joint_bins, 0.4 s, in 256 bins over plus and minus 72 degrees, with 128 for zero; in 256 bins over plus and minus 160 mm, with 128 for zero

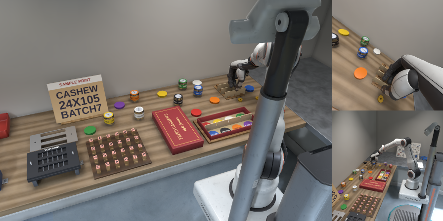R joints 34 22 99 30 38 -73, 646 -280 88, 1 1 -100, 100 0 1, 14, tips 21 49 177, 34 84 178, 9 84 178, -14 57 93, -30 55 84. Torso joints 443. Camera -435 537 914, 74 -29 -61, -35 -93 1

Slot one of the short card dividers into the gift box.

127 154 89 110 141 141 27 128 128 128 128 128 128 128 128 128 128 128 128 128 128 128 128
